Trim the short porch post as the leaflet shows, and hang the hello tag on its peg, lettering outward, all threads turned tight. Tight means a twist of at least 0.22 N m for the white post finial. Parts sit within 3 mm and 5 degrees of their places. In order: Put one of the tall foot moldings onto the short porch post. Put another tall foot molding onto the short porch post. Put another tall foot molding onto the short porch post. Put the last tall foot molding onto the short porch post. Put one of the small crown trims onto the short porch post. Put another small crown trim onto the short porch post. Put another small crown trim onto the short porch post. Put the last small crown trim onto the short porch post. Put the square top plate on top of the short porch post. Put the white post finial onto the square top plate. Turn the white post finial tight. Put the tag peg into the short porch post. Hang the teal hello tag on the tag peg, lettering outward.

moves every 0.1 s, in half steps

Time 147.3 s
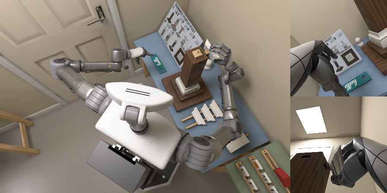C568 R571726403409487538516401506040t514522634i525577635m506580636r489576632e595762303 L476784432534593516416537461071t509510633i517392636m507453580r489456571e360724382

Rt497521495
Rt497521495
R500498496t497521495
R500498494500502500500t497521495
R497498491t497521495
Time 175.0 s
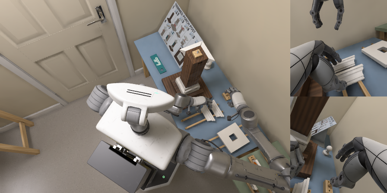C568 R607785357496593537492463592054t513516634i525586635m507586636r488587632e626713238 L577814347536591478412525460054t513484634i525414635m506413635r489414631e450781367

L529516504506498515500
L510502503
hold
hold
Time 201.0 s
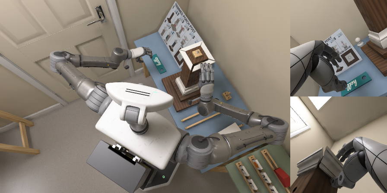C568 R557725378491483598503401484054t513516634i525586635m507585636r488587631e625719293 L477784432534593516416537461054t513484634i525414635m506414635r489414631e362716387

R505480485
R504472492
R499472498
R498480501
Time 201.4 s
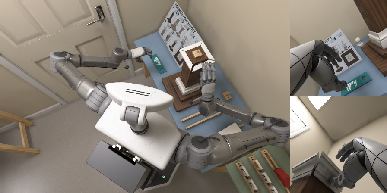C568 R557720377491484598503401484054t513515634i525586635m507585636r488587631e627716291 L477784432534593516416537461054t513484634i525414635m506414635r489414631e362716387

R497488503
R496494508t500501500
R496496508
R496498506
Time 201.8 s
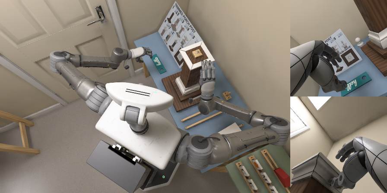C568 R556719379491484598503401484056t512513634i525586635m507585636r488587631e626716292 L477784432534593516416537461054t513484634i525414635m506414635r489414631e362716387

Rt501504499
hold
Rt501505499
hold
Rt501506500
R501496491
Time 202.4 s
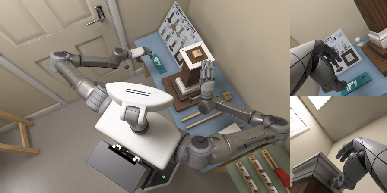C568 R556719379491484598503401484056t513513634i525586635m507585636r488587631e626716293 L477784432534593516416537461054t513484634i525414635m506414635r489414631e362716387

R503498480t501507500
R500500466500500500500
R498502454498502501500t500501500e505498479
R496502455t500497500
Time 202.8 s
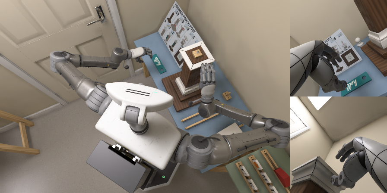C568 R556719374491484598503401484050t514520634i525586635m507585636r488587631e627716289 L477784432534593516416537461054t513484634i525414635m506414635r489414631e362716387

R495502463498502501500
R497502480
hold
hold
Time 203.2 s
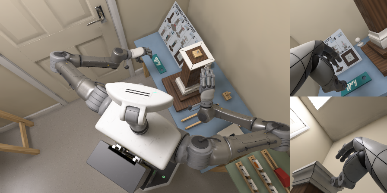C568 R556720368492485599503401486052t513517634i525586635m507585636r488587631e628716286 L477784432534593516416537461054t513484634i525414635m506414635r489414631e362716387

R514516493490504497500t500498500i500501500m500501499r500501500
R529536487476508494500t499495500i500505500m500505499r500504500
R546554481463510492500t499494500i500506500m500506500r500505500
R560566478452512492500e517452430
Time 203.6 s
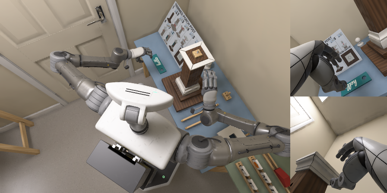C568 R560726367496497600500400497059t513514634i525589635m507588635r488589631e630713278 L477784432534593516416537461054t513484634i525414635m506414635r489414631e362716387

R564572477446512492500e514442429
R564570477444512493500e509440431
R562564477445510495500e504438435
R562562477445508497500e501434440
